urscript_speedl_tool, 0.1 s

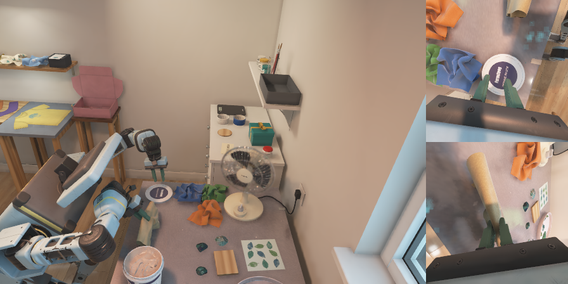R -245 1041 1007, 66 75 -2, 75 -66 -2, 12. L -223 1012 1268, 16 98 -14, -98 17 4, 32. Base. Camera 1129, 3 52 86, 100 -6 0

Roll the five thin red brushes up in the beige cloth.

speedl(in_tool([0.001, 0.018, 0.045, -0.09, 0.02, 0.02]), a=5) # right
rq_move(235) # right
speedl(in_tool([0.000, 0.000, 0.000, 0.00, 0.00, 0.00]), a=5) # left
rq_move(181) # left
set_base([0.000, 0.000, 0.00])
